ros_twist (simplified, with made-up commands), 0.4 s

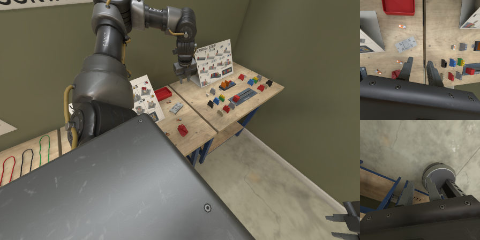R 460 -270 150, 0 0 -100, -81 -59 0, 30. L 507 521 250, 18 19 -97, 94 -32 11, 34. Base. Head 51 51. Camera 98 59 653, 39 48 -78, 78 -63 0

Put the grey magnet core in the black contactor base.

right_twist: {linear: {x: 0.000, y: 0.000, z: 0.000}, angular: {x: 0.00, y: 0.00, z: 0.00}}
right_gripper: {position: 0.030}
left_twist: {linear: {x: -0.061, y: 0.228, z: -0.063}, angular: {x: -0.43, y: -0.04, z: 0.78}}
left_gripper: {position: 0.034}
cmd_vel: {linear: {x: 0.000, y: 0.000}, angular: {z: 0.000}}
head: {pan: 0.00, tilt: 0.00}
